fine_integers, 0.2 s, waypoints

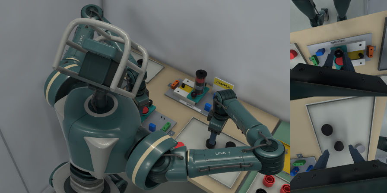R 414 -200 80, -1 0 -100, -96 -26 1, 63. L 279 103 79, 1 -1 -100, 27 96 -1, 26. Base. Camera -390 -606 1192, 49 49 -72, 71 -70 1
41415,-19970,8027,24880,-19026,-122,6307,27897,10305,7912,4197,31057,-149,2623,0,0,0

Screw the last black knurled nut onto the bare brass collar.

41338,-19927,8078,25001,-18858,-60,6307,27774,10387,7938,12085,28964,-102,1639,39,66,-3
